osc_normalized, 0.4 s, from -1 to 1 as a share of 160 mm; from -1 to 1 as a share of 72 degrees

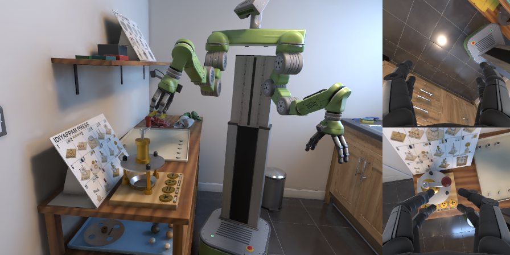R 635 -246 1189, 9 -38 -92, -97 -22 0, 45, tips 18 -30 147, 18 31 147, -18 30 147, -18 -30 147. L 357 411 1030, 0 0 -100, -61 -79 0, 126, tips 18 74 147, 18 -74 146, -18 -74 147, -18 74 147. Base. Camera 1454 271 1378, -88 -39 -26, -42 91 4

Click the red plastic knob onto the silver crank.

[-0.001, 0.010, 0.047, 0.231, 0.050, 0.000, 0.29, 0.000, 0.000, 0.000, 0.000, 0.000, 0.000, 0.000, 0.000, 0.000, 0.000, 0.000, 0.000, 0.000, 0.000, 0.000, 0.000, 0.000, 0.000, -1.00, 0.000, 0.000, 0.000, 0.000, 0.000, 0.000, 0.000, 0.000, 0.000, 0.000, 0.000, 0.000, 0.000, 0.000, 0.000]
